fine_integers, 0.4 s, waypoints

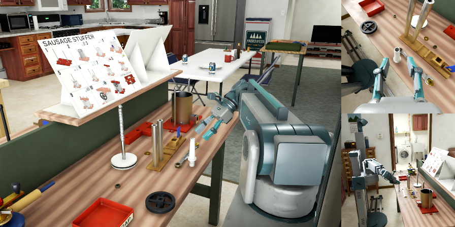R 358 -345 133, 50 57 -65, 77 -63 4, 46. Base. Camera 49 592 603, 40 -84 -37, -90 -43 0
35793,-34480,13315,-23366,-11289,-10929,4555,0,0,0

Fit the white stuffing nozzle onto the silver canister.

39071,-30280,6186,-23000,-10637,-11219,4557,-1,-6,1
